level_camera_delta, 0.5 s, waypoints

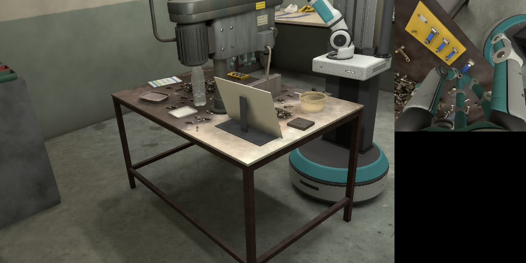R 254 630 2290, 0 100 -1, 48 -1 -88, 6, tips 0 -12 146, 89 -29 145, 6 9 146, -6 9 145, -89 -29 145. Base. Camera 728, -4 42 91, 100 9 0

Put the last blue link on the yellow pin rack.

R410521581501516500494t500511493i500500500m495491494r504494496l500500500 B500500500
